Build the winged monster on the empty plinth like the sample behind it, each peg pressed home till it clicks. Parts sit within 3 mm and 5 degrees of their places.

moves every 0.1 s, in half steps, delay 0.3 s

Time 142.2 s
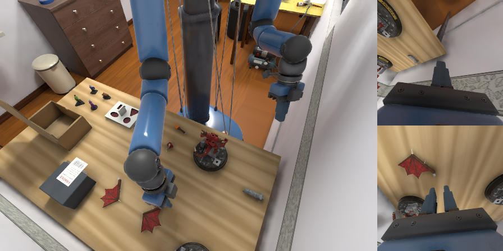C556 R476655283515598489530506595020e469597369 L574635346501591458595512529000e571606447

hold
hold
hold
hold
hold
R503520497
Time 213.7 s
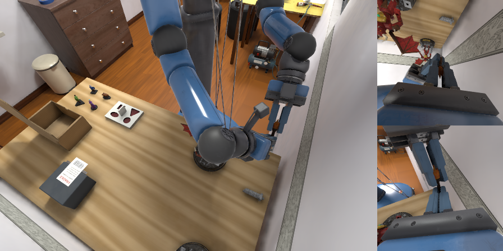C556 R553616315574557536562465429006e483573369 L554610318472559424592493461015e571583442

hold
L501498502
hold
hold
R500500500500500500518
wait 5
R492494496
R480484491
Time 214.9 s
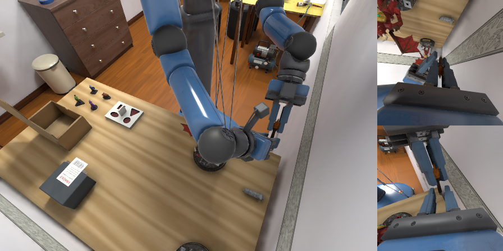C556 R553616315574557536562465429024e483573369 L554610318472559424592493461015e571583442

R471478487500502500500
R467478486
R464480485498512504500
R462480482496526514500
R455484483495538519500
R446484482494546521500
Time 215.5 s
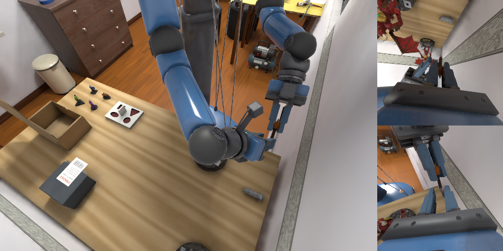C556 R547612313574557535561465429024e481573368 L554610318472559424592493461015e572583442

R441486482492552522500 L493502504504500499500
R438486481492552525500 L481508508512500495500
R436486483492552525500 L466518512522504492500
R435488484494552524500 L452526517531506487500
R433488482494552524500 L440532521537506485500
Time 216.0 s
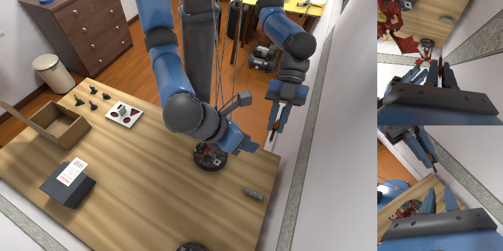C556 R534607307570571505537469412024e475579381 L553610318472560425592493461015e572583442

R432486484494550524500 L431536526544508484500
R434486487494548524500 L431538529546508483500
R440486487494546524500 L436536527544508484500
R447488489495540519500 L447534523538506487500
R457490492494532515500 L458532519529504489500
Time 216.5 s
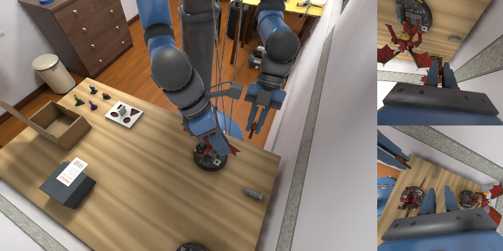C556 R516604303545584470498467406024e472582393 L539617324478582448589495455015e570583431

R466492494496524511500 L473528512518504493500
R477494498499516508500 L488524505
R489496499499510506500 L497518503
R497498500
hold
